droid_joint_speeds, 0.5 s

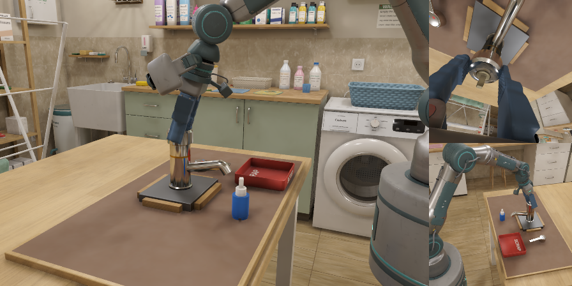R joints -40 28 93 -7 41 21, 540 398 163, 28 13 -95, -41 91 1, 57. Torso joints 159. Camera 48 972 354, 54 -80 -26, -83 -56 1

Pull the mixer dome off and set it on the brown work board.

[0.01, -0.11, -0.15, 0.03, 0.25, -0.06, 0.47, 0.000]
